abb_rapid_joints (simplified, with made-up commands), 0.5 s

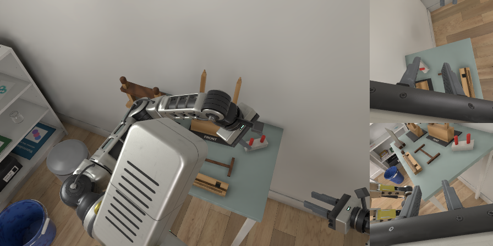R joints 42 54 -14 74 -66 99 -61, 477 -319 183, 10 86 -49, 97 -20 -16, 40. L joints 94 7 -55 91 -105 95 -27, 458 -81 354, 38 -45 -81, -86 16 -49, 42. Torso joints 326. Base. Camera 3 -173 1006, 47 36 -80, 59 -81 -1
T_ROB_R: MoveAbsJ [41.7,53.5,-14.4,73.7,-65.6,98.8,-60.5], v10, fine, tool0;
T_ROB_R: g_MoveTo 40.3;
T_ROB_L: MoveAbsJ [94.5,7.5,-54.9,90.9,-104.9,94.8,-27.1], v10, fine, tool0;
T_ROB_L: g_MoveTo 42.0;
Set_torso [325.6];
Set_base [0.0,0.0,0.0];

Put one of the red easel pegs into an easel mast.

T_ROB_L: MoveAbsJ [94.2,5.0,-62.9,84.9,-107.3,92.7,-48.9], v150, fine, tool0;
